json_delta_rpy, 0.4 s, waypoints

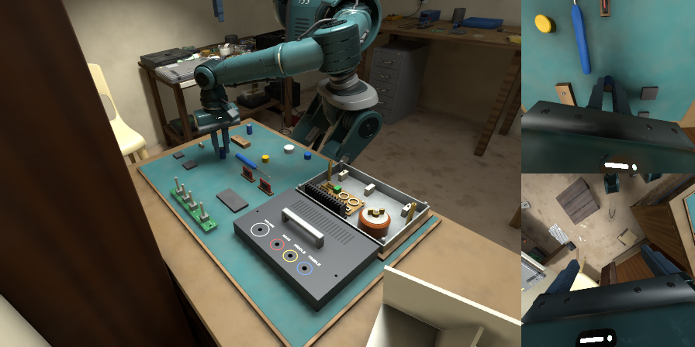R 357 -215 307, 0 0 -100, 0 100 0, 110. L 458 322 48, 1 0 -100, 99 16 0, 16. Base. Camera 501 1058 477, -16 -80 -58, -97 24 -6

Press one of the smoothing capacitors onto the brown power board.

{"right": {"position": {"x": -0.3, "y": -0.2, "z": 0.1}}, "left": {"position": {"x": -33.2, "y": 37.2, "z": 51.3}, "rotation": {"roll": 0.0, "pitch": -0.2, "yaw": 2.3}, "grip": 0.07}, "base": {"forward": -0.2, "left": 0.0, "turn_left": 0.0}}
